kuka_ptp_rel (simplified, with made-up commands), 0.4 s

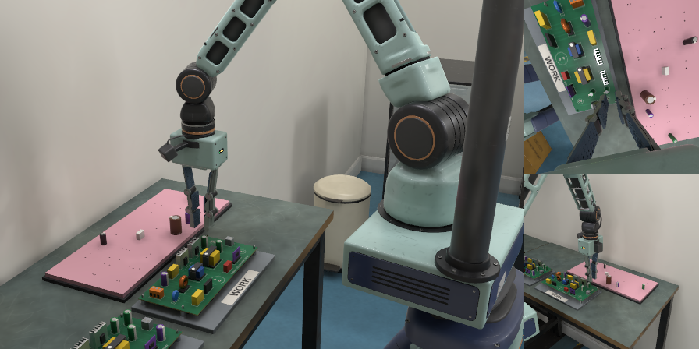R joints 12 30 24 117 -20 36 -73, 456 61 69, 1 0 -100, 99 15 1, 19. Torso joints 354. Base. Camera -236 931 630, 49 -78 -39, -85 -53 0

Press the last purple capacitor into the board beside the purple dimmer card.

PTP_REL {A1 4.97, A2 7.94, A3 -0.89, A4 -14.58, A5 -0.59, A6 6.74, A7 -8.61}
GRIP(25.7)
